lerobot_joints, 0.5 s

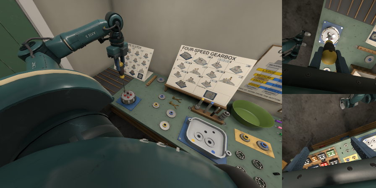R joints 119 -11 64 119 49 100 62, 191 -453 447, 0 0 -100, 0 100 0, 110. L joints 64 89 -49 105 -88 106 121, 357 478 303, -1 2 -100, 97 25 -1, 31. Torso joints 502. Base. Head 44 46. Camera 87 56 586, 50 48 -72, 69 -72 0
{"right_j1.pos": 119.0, "right_j2.pos": -11.1, "right_j3.pos": 64.3, "right_j4.pos": 118.6, "right_j5.pos": 49.5, "right_j6.pos": 100.2, "right_j7.pos": 61.9, "right_grip.pos": 100, "left_j1.pos": 64.3, "left_j2.pos": 88.6, "left_j3.pos": -49.2, "left_j4.pos": 105.4, "left_j5.pos": -87.6, "left_j6.pos": 105.7, "left_j7.pos": 121.0, "left_grip.pos": 28, "t1.pos": 502.3, "forward.pos": 0.0, "left.pos": 0.0, "turn_left.pos": 0.0, "pan.pos": 44.0, "tilt.pos": 46.2}

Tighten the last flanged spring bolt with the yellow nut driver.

{"right_j1.pos": 119.0, "right_j2.pos": -11.0, "right_j3.pos": 64.3, "right_j4.pos": 118.6, "right_j5.pos": 49.5, "right_j6.pos": 100.2, "right_j7.pos": 61.9, "right_grip.pos": 100, "left_j1.pos": 63.5, "left_j2.pos": 88.4, "left_j3.pos": -49.2, "left_j4.pos": 105.0, "left_j5.pos": -87.9, "left_j6.pos": 105.8, "left_j7.pos": 135.6, "left_grip.pos": 20, "t1.pos": 502.4, "forward.pos": 0.0, "left.pos": 0.0, "turn_left.pos": 0.0, "pan.pos": 43.9, "tilt.pos": 46.2}
